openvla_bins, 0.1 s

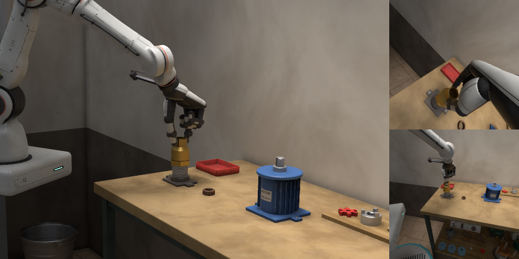R -45 29 2075, -2 98 19, 66 -13 74, 19, tips 21 37 176, 21 93 178, 9 62 98, -14 57 88, -30 57 79. Base. Camera 585, 2 -98 -20

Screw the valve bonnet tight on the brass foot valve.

128 127 128 127 148 131 8 128 128 128 128 128 128 128 128 127 128 129 127 127 129 127 128 128 128
